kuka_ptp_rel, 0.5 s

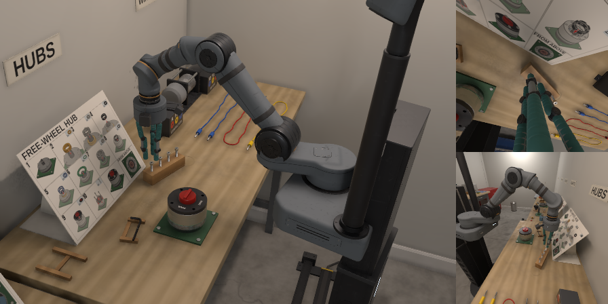R joints -21 17 38 86 -18 66 -96, 620 83 104, -1 -1 -100, 99 -13 -1, 24. Torso joints 779. Base. Camera -206 1168 1013, 38 -75 -55, -87 -49 7

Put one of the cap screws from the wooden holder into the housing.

PTP_REL {A1 -0.49, A2 0.41, A3 0.97, A4 1.35, A5 0.88, A6 -2.79, A7 0.98}
